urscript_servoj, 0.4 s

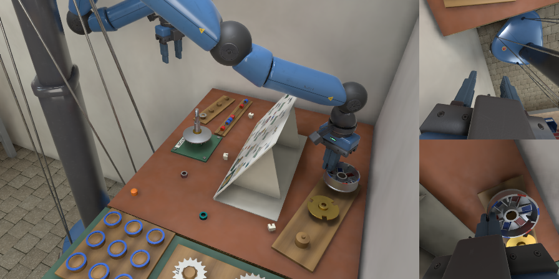R joints 16 44 30 0 -74 -45, 637 -371 67, 1 0 -100, 49 -87 0, 5. L joints -12 -28 141 0 -113 -48, 251 180 175, 1 0 -100, -86 -50 -1, 49. Torso joints 840. Base. Camera 170 -992 704, 15 77 -62, 98 -18 1
servoj([0.2744, 0.7759, 0.5246, 0.0065, -1.2931, -0.7880]) # right
rq_move(242) # right
servoj([-0.2086, -0.4810, 2.4628, -0.0013, -1.9667, -0.8364]) # left
rq_move(123) # left
set_torso([0.840])
set_base([0.000, 0.000, 0.0000])

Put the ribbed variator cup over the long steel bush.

servoj([0.2728, 0.6981, 0.7798, 0.0070, -1.4724, -0.7763]) # right
rq_move(255) # right
servoj([-0.2069, -0.4837, 2.4645, -0.0008, -1.9647, -0.8378]) # left
set_base([0.000, 0.000, -0.0001])
